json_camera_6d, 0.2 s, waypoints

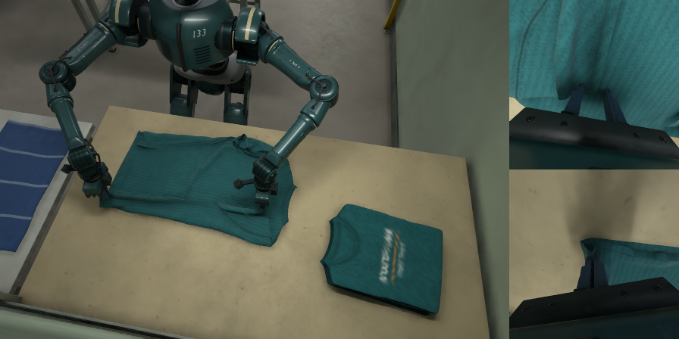R -514 89 1177, -2 59 81, -6 -81 59, 3. L 31 107 1210, 0 50 86, 14 -86 50, 35. Base. Camera 1934, 1 -48 -88
{"right": {"position": [-0.514, 0.089, 1.177], "rotation": [-0.998, 0.037, -0.047, -0.058, -0.807, 0.587], "gripper": 0.003}, "left": {"position": [0.031, 0.107, 1.210], "rotation": [-0.990, -0.123, 0.073, 0.143, -0.856, 0.497], "gripper": 0.035}, "base": [0.000, 0.000, 0.000]}

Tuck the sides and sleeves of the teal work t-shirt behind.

{"right": {"position": [-0.514, 0.089, 1.177], "rotation": [-0.998, 0.037, -0.047, -0.058, -0.807, 0.588], "gripper": 0.005}, "left": {"position": [0.031, 0.108, 1.211], "rotation": [-0.990, -0.123, 0.073, 0.143, -0.856, 0.498], "gripper": 0.035}, "base": [0.000, 0.000, 0.000]}
